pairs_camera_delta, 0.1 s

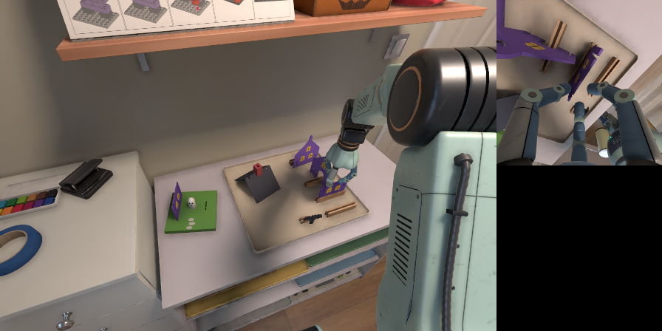R 288 48 748, 1 71 70, 34 66 -67, 30, tips 0 -23 147, 19 11 146, -20 12 146. Base. Camera 676, 0 -71 -70

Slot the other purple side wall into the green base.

position x=-1 y=+16 z=+16 grip=-6 thumb thumb_x=+0 thumb_y=+5 thumb_z=+0 index index_x=-3 index_y=-2 index_z=+0 middle middle_x=+4 middle_y=-2 middle_z=+0 | base forward=+0 left=+0 turn_left=+0.0
